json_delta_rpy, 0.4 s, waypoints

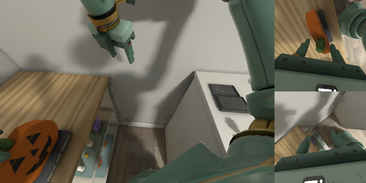R 498 -134 247, 19 -27 -94, -83 -55 -1, 64. L 383 227 188, 3 2 -100, -94 -35 -4, 64. Base. Camera 184 -34 455, 56 -28 -78, -45 -89 0

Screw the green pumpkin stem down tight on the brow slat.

{"right": {"position": {"x": -0.8, "y": -0.4, "z": 0.5}}, "left": {"position": {"x": -22.3, "y": 22.4, "z": 70.0}, "rotation": {"roll": -5.5, "pitch": -7.1, "yaw": -0.2}}, "base": {"forward": 0.2, "left": -0.2, "turn_left": 0.0}}
